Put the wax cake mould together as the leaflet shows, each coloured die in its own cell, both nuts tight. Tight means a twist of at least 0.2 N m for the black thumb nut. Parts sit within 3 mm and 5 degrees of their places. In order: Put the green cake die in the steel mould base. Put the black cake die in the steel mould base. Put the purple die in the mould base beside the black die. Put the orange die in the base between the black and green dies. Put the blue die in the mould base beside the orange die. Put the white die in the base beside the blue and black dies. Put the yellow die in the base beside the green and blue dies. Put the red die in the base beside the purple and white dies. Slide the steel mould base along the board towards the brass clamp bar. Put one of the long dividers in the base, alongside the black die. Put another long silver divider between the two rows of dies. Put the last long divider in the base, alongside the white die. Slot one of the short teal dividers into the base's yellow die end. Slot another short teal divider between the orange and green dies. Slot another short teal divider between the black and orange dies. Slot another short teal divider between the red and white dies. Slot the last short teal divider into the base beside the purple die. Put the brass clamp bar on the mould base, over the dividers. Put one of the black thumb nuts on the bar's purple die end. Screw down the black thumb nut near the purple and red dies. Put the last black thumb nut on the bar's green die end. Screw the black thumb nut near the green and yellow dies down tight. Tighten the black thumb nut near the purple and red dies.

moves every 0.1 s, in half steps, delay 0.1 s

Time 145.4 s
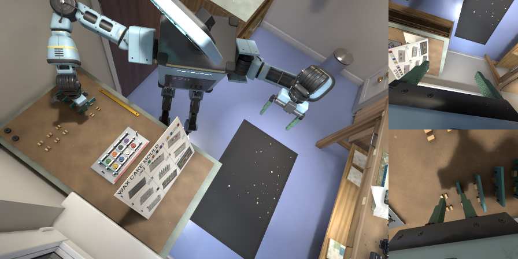C565 R395766385500600499420500560036e394669451 L612676339482594471585500448110e666680386

hold
R499502501
hold
hold
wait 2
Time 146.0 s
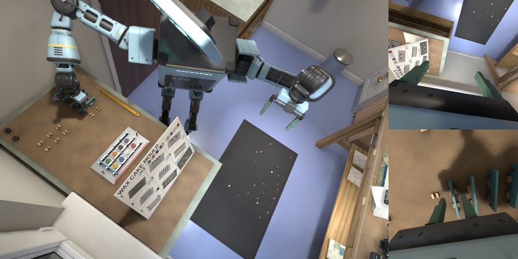C565 R393769389500600501416500554036e394669452 L612676339482594471585500448110e666680386

hold
R500520500497500500500
R500538500497498500500
R499538499
R499530499
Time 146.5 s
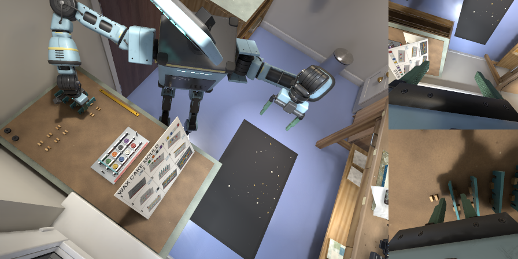C565 R393774389500600499415500553036e394670450 L612676339482594471585500448110e666680386

R501518499
hold
hold
R500498500500500500464
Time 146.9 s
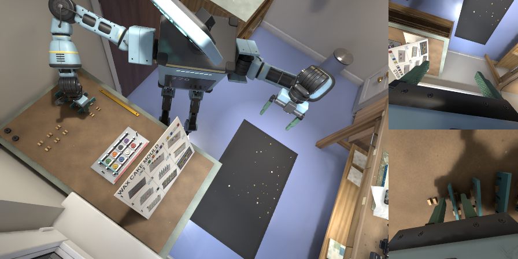C565 R393777389500600499415500553036e392672448 L612676339482594471585500448110e666680386

hold
R500500500
hold
hold
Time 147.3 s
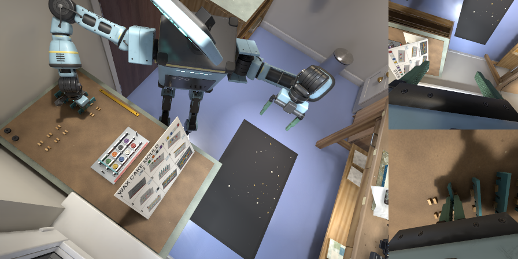C565 R393777389500600499415500553005e392672448 L612676339482594471585500448110e666680386

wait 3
R500474500
R503446497500504500500e511484524
R515430481500514500500
R528430463501524499500
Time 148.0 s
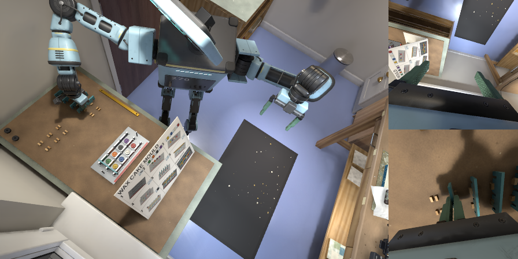C565 R393771388500600499416500554005e394670451 L612676339482594471585500448110e666680386

R534448450501532499500
R537470444501536499500
R537486444501536499500
R537492444500536500500
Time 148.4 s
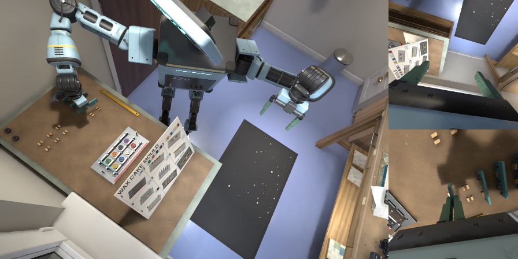C565 R400760378500600500430500571005e393671448 L612677339482594471585500448110e666680386

R537496444500538500500
R540500444500538500500
R540500444500538500500
R540500444500538500500
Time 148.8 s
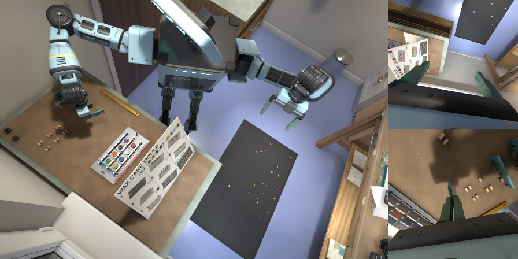C565 R408758366500600500453500588005e388681437 L612676339482594471585500448110e666680386

R537500444500538500500
R537502444500538500500
R537500444500536500500
R540500444500536500500
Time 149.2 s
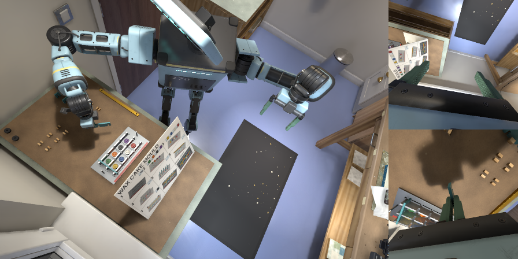C565 R417759354500600500480500598005e387696425 L612676339482594471585500448110e666680386

R540500444500538500500e516558434
R537500444500538500500
R537500444500536500500
R538502446500536500500
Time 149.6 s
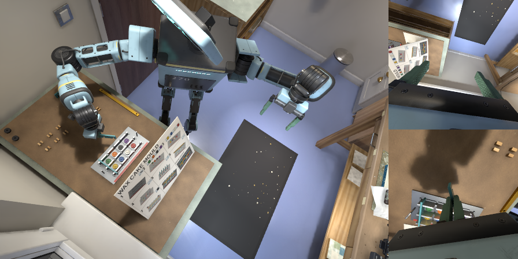C565 R425758341500600500508500600005e391710410 L612676339482594471585500448110e666680386

R540504444500538500500
R540506444500538500500
R535508446500536500500
R533512452500532500500
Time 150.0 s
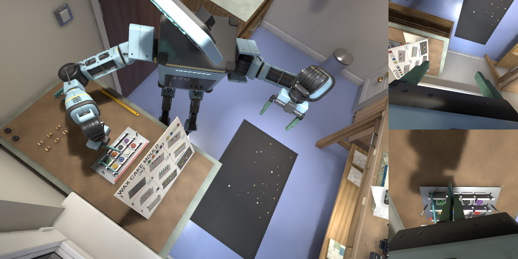C565 R434759329500600500536500593005e398719396 L612676339482594471585500448110e666680386

R525520463500524500500
R516524477499516499500
R508516488499508499500
hold
